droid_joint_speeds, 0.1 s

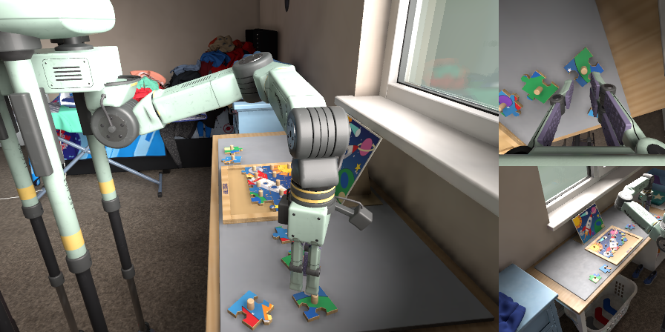R joints 4 107 96 87 72 86 -64, 599 -419 69, -1 1 -100, -44 -90 -1, 26. Torso joints 553. Base. Camera 472 -826 452, 9 91 -41, 99 -11 -3

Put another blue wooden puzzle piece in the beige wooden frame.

[0.02, 0.00, 0.00, -0.03, 0.00, 0.01, 0.01, 0.78, 0.000, 0.000, 0.000, 0.00]
